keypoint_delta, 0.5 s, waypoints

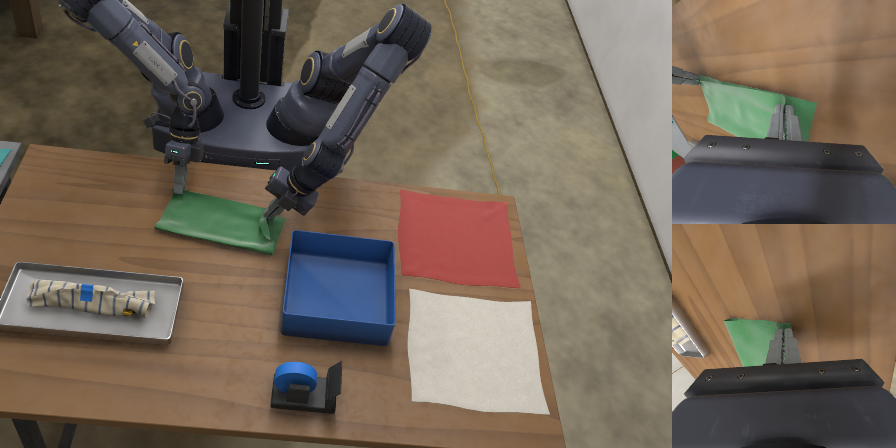R -225 1221 1222, -6 91 -40, 21 41 89, 2. L -5 1221 1164, -47 88 7, 85 48 -21, 3. Base. Camera 1248, 9 73 68, 99 -12 0

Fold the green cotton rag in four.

R501500502496493485503506513 L512505498496500504469477511 B500500500
